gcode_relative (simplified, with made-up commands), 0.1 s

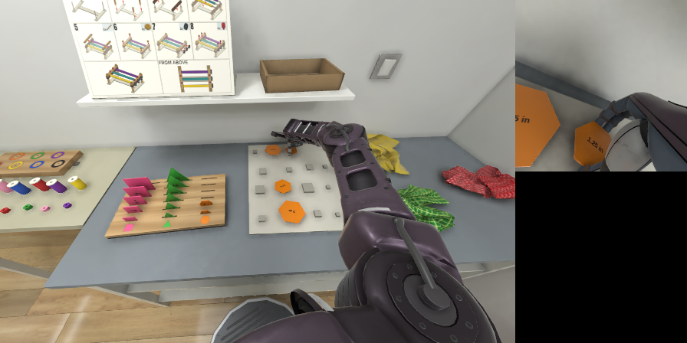R 610 -484 25, 1 -2 -100, 61 -79 2, 48, tips 13 8 105, 20 69 106, 5 68 105, -8 34 50, -18 34 45. Base. Head -28 47. Camera 122 -41 557, 60 -32 -73, -47 -88 0

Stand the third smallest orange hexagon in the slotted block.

G91 G1 X-0.1 Y0.3 Z5.2 A0.0 B0.0 C0.0 S33.5
